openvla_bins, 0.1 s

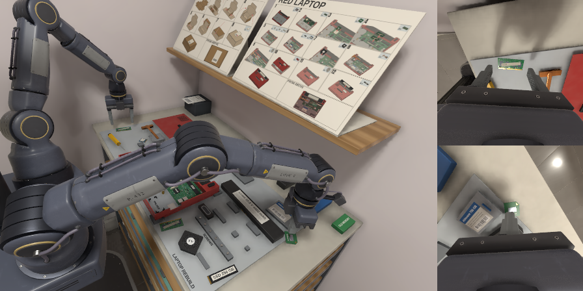R 219 248 712, -9 83 55, -2 56 -83, 0. L -451 -115 1119, -10 83 55, 91 -15 38, 77. Base. Camera 620, 10 -83 -55

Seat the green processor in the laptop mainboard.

127 130 130 128 128 128 0 128 128 128 128 128 128 178 128 128 128
